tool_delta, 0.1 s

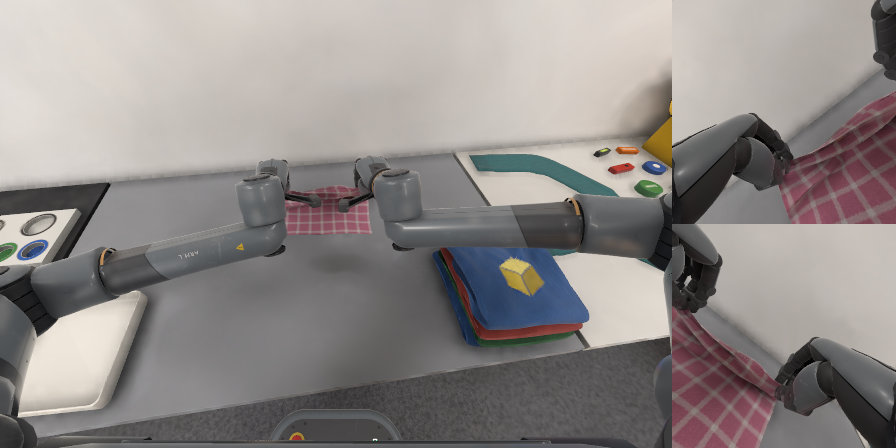R 65 450 490, -4 93 37, -13 -37 92, 0, tips 17 43 122, 25 58 124, 6 59 125, -13 54 121. L -129 454 488, -6 93 37, 12 37 -92, 0, tips 16 -48 119, 24 -57 124, 6 -56 124, -13 -52 121. Base. Head 0 50. Camera 1296, 0 77 64, 100 0 0

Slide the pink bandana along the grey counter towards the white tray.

R501488500496499500500t504528485i498482492m500490495r500499500 L499511502504500500500t505478488i498520491m500509496r500500500 B500500500 E500500
